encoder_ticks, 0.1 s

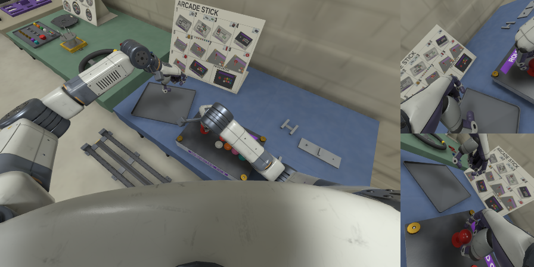R joints 18 14 -45 123 -2 -99 43, 443 -38 110, -1 1 -100, 100 7 -1, 22, tips 9 22 124, 21 73 126, 6 45 69, -10 41 63, -21 41 56. L joints 63 34 -67 88 73 -60 -10, 608 83 163, 0 1 -100, -56 83 1, 28, tips 16 -17 107, 16 -77 108, 7 -43 74, -10 -40 66, -21 -39 59. Torso joints 695. Base. Head -3 62. Camera 114 -3 647, 47 -2 -88, -5 -100 0
2255,2202,1534,3447,2025,924,2542,22,9,22,124,21,73,126,6,45,69,-10,41,63,-21,41,56,2768,2437,1291,3046,2883,1366,1938,28,16,-17,107,16,-77,108,7,-43,74,-10,-40,66,-21,-39,59,695,0,0,2048,2015,2752

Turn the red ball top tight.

2255,2202,1534,3447,2025,924,2542,9,-6,32,124,34,64,126,6,45,69,-10,41,63,-21,41,56,2768,2437,1291,3046,2883,1366,1938,28,16,-17,106,16,-77,108,7,-43,73,-10,-40,66,-22,-39,59,695,0,0,2048,2015,2752
